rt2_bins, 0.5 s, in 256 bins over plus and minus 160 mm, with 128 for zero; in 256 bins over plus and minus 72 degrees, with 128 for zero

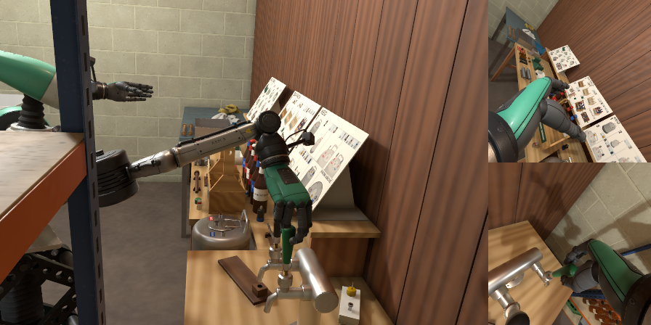R 360 -736 1120, -1 1 -100, -19 -98 -1, 24, tips 15 26 124, 24 63 125, 7 68 126, -9 40 61, -22 40 55. L 475 147 1277, 72 -69 -8, -69 -72 2, 96, tips 15 12 123, 21 -106 124, 4 -106 125, -13 -107 122, -28 -104 102. Base. Camera -179 -1202 1494, 62 72 -31, 77 -64 6

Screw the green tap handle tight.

0 130 130 127 129 127 223 177 128 128 128 128 132 128 128 128 128 128 128 130 127 128 130 128 128 128 128 128 128 0 128 128 128 128 128 128 128 128 128 128 128 128 128 128 128 128 128 128
